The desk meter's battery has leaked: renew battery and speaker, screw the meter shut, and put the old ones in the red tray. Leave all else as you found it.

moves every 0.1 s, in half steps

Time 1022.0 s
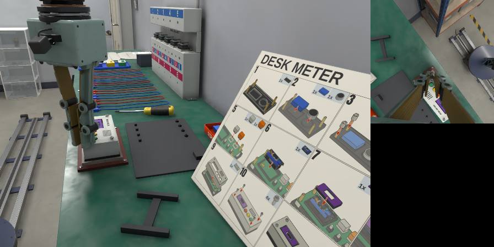C523 R446566386500600500407500536014e378387408

R510500498500420500500
R510500498500420500500
R509500500500420500500
R507500504500422500493
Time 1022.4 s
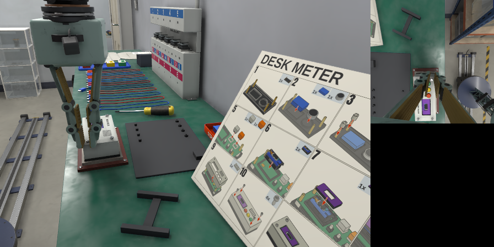C523 R448566386500600500403500475014e379388408

R504502505500446500500
hold
R500500500
hold
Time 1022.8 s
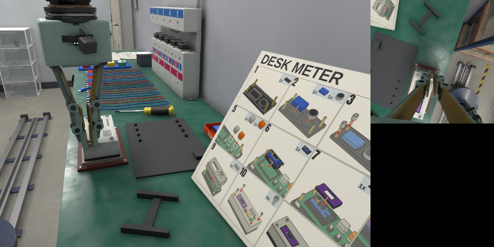C523 R448566386500600500412500452008e380388408

R498500499500528500500
R495500497500562500500
R492500498500578500500
R490500497500582500500
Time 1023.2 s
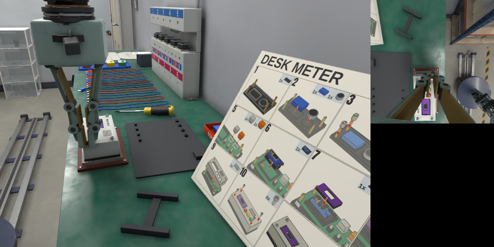C523 R447567386500600500401500489008e379388408

R491500500500582500500
R490500502500580500500
R492500503500578500500
R492500503501578503500
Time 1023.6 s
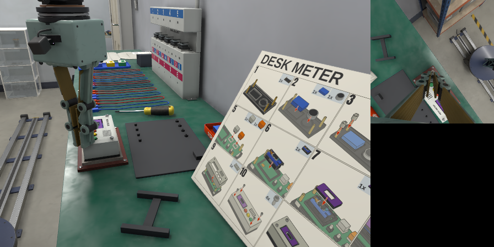C523 R445567386501600500413501548008e378387408

R493500505501578503500
R495500506502578501500
R494500508500578500500
R495500506502562501500
